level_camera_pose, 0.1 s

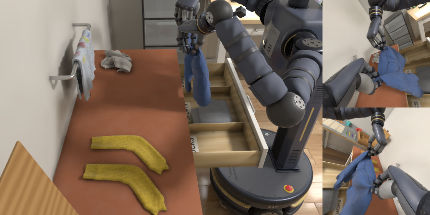R 105 507 1102, -9 98 -15, -45 -17 -87, 1, tips 15 37 125, 22 52 126, 6 52 126, -12 47 121, -28 49 109. L 105 504 935, -9 98 15, 47 17 -87, 0, tips 15 -35 124, 22 -49 125, 3 -47 126, -13 -47 122, -28 -49 110. Base. Camera 1550, 0 63 77, 100 0 0
R526627525491598485455483413001t500500500i500500500m500500500r500500500l500500500 L526626484491598515547517413000t500500500i500500500m500500500r500500500l500500500 B500500500

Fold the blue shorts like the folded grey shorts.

R532630526492599485455483412000t506546474i497474487m499486492 L532629484492598515547517413000t506461479i495523487m502511493r500499500
